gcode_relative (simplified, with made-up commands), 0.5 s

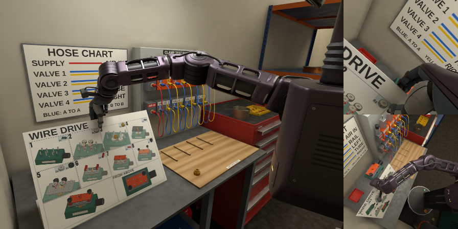R 676 -20 251, 0 0 -100, 93 -36 0, 21, tips 12 22 104, 19 56 105, 5 56 105, -8 34 56, -18 33 50. Base. Camera 155 430 497, 43 -85 -30, -88 -47 4

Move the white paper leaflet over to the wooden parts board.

G91 G1 X-0.4 Y1.4 Z1.1 A0.0 B0.0 C0.0 S22.4
